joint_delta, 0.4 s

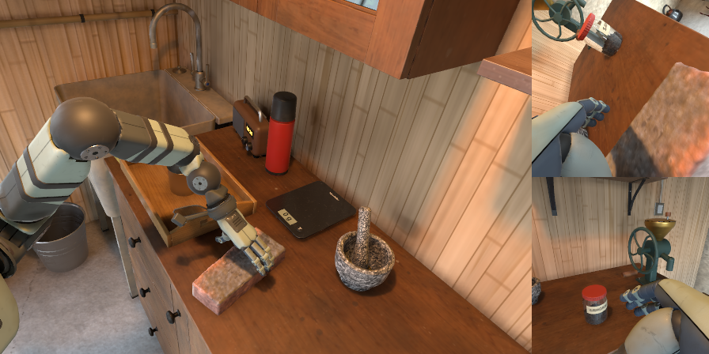R joints 146 52 67 119 40 -3 12, 492 -81 262, 14 75 -65, 99 -10 9, 81, tips 13 -10 103, 18 89 104, 3 90 105, -11 90 102. L joints 144 -2 -51 114 -60 -4 -43, 481 341 65, 9 10 -99, -88 48 -3, 81, tips 13 30 91, 18 -108 92, 3 -109 93, -11 -109 90. Torso joints 607. Camera 587 -186 705, -10 79 -61, 98 19 8

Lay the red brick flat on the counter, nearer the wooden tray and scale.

L474510512509507532480500t500499501i500500500m500500500r500500500
